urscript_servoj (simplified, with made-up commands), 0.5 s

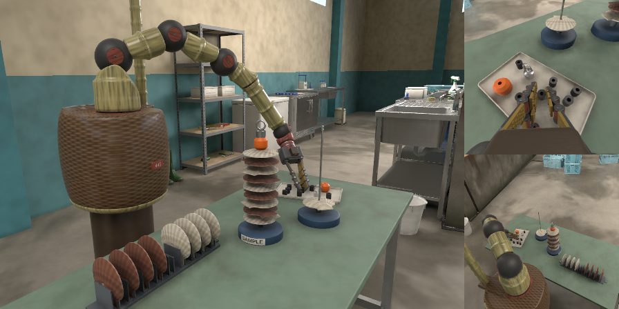R joints -51 70 34 39 -55 59 135, 610 416 34, 50 -50 -71, -70 -72 1, 20. Torso joints 373. Base. Camera 986 -879 490, -46 85 -24, 88 47 -2
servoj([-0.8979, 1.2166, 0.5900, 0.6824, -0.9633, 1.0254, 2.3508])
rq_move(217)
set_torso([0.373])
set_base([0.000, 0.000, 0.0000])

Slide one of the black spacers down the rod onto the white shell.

servoj([-0.8975, 1.1772, 0.6026, 0.7070, -0.9623, 1.0264, 2.3486])
rq_move(238)
set_base([0.000, 0.000, -0.0001])
